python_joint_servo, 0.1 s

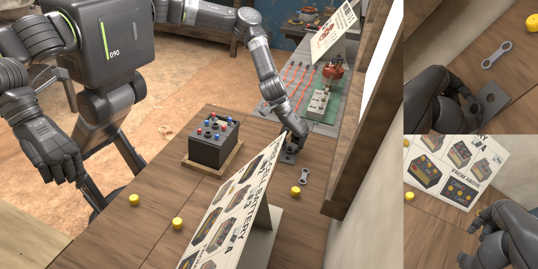R joints 127 106 -113 135 -108 73 -148, 325 -394 237, 0 0 -100, 100 0 0, 20, tips 15 22 124, 15 72 126, 6 44 74, -10 41 66, -21 39 59. L joints 78 40 -103 82 46 -47 68, 587 223 26, 0 0 -100, -100 -4 0, 9, tips 15 -29 124, 16 -62 125, 7 -44 68, -10 -40 60, -21 -40 55. Torso joints 343. Base. Camera 780 -587 671, -46 65 -61, 81 58 2
right.servo_j([2.211, 1.851, -1.979, 2.360, -1.881, 1.271, -2.583])
right.gripper.move(0.020)
right.move_thumb(0.015, 0.022, 0.124)
right.move_index(0.015, 0.072, 0.126)
right.move_middle(0.006, 0.044, 0.074)
right.move_ring(-0.010, 0.041, 0.066)
right.move_little(-0.021, 0.039, 0.059)
left.servo_j([1.353, 0.690, -1.797, 1.424, 0.796, -0.819, 1.182])
left.gripper.move(0.009)
left.move_thumb(0.015, -0.029, 0.124)
left.move_index(0.016, -0.062, 0.125)
left.move_middle(0.007, -0.044, 0.068)
left.move_ring(-0.010, -0.040, 0.060)
left.move_little(-0.021, -0.040, 0.055)
torso.move(0.343)
base.move(0.000, 0.000, 0.000)

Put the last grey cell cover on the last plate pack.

right.move_index(0.015, 0.071, 0.126)
left.servo_j([1.365, 0.694, -1.793, 1.435, 0.806, -0.831, 1.176])
left.gripper.move(0.000)
left.move_thumb(0.016, -0.045, 0.119)
left.move_index(0.018, -0.046, 0.119)
left.move_middle(0.007, -0.044, 0.065)
left.move_ring(-0.010, -0.041, 0.058)
left.move_little(-0.021, -0.041, 0.053)
